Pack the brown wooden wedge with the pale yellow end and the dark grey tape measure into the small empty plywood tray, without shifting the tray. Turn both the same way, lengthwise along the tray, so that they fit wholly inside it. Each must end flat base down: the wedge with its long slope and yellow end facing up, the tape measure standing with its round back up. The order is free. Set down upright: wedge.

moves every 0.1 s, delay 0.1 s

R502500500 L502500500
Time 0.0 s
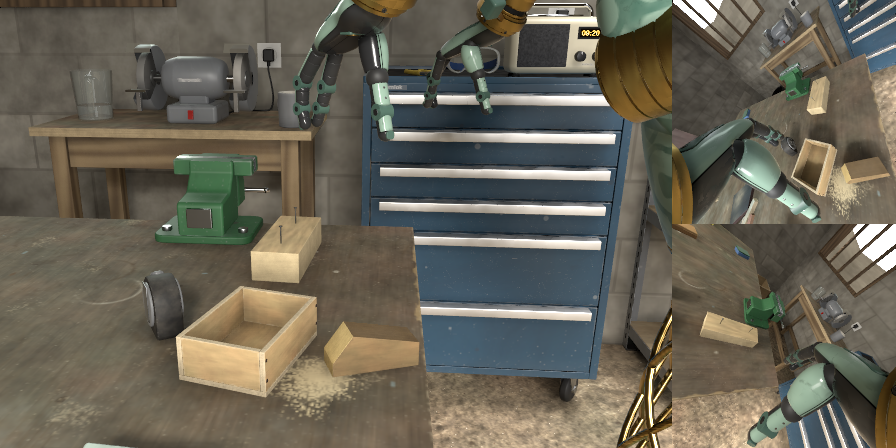C518 R540528468500600500436500577081t513490603i518589604m503590605e608467464 L502523391500600500564500423081t513510603i518411604m503411605e555457398

Lm500501500
Li498500500m500516499
Li497500500m500537488
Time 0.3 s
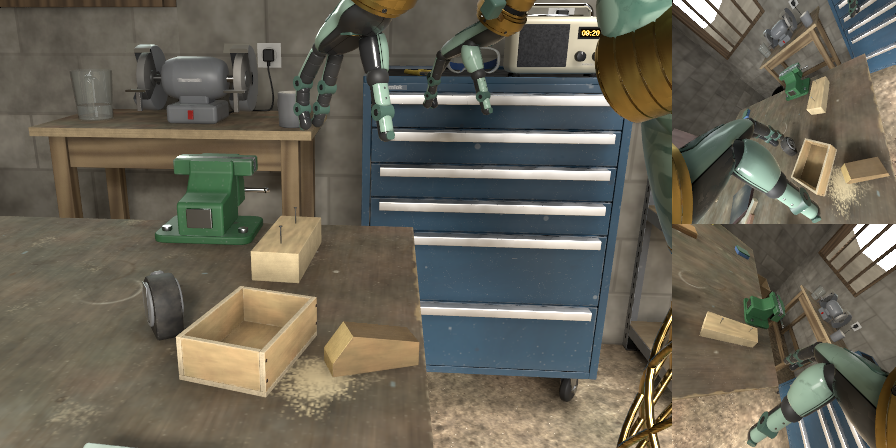C518 R541528468500600500436500577081t513490603i518589604m503590605e608467464 L502523391500600500564500423081t513510603i518411604m503411605e555457398

Li496500500m501547468
Li497500500m502536463
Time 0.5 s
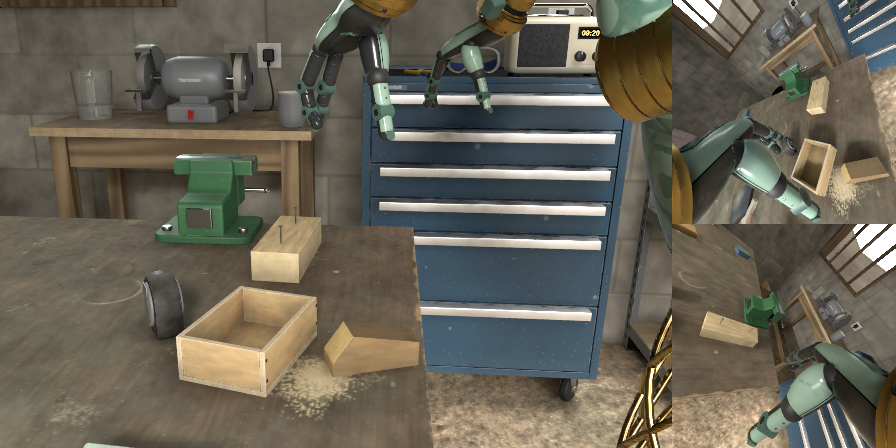C518 R541528468500600500436500577081t513490603i518589604m503590605e608467464 L502523391500600500564500423074t513510603i516411604m503437600e555457398

Lm501517472
Li499500500
